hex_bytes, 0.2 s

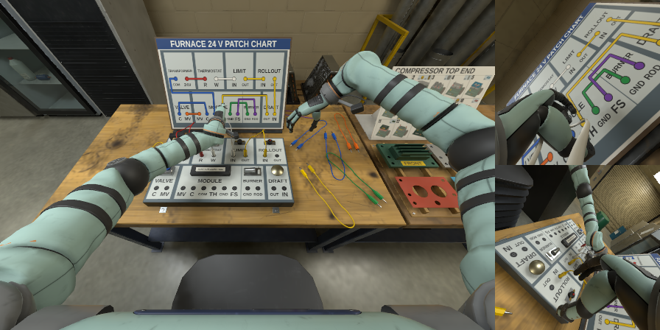R 180 378 420, -1 100 0, -100 -1 0, 55, tips 13 6 104, 20 73 105, 5 73 105. L -107 481 612, -1 77 64, 0 64 -77, 21, tips 13 -16 91, 14 -63 91, 5 -36 62. Base. Head 0 49. Camera 571, 0 81 58, 100 0 0

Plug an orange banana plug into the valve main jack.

80080080080080080052180080080080080080080080080080A7C37A1800800800BA9800800800800800800800800800800800800800800
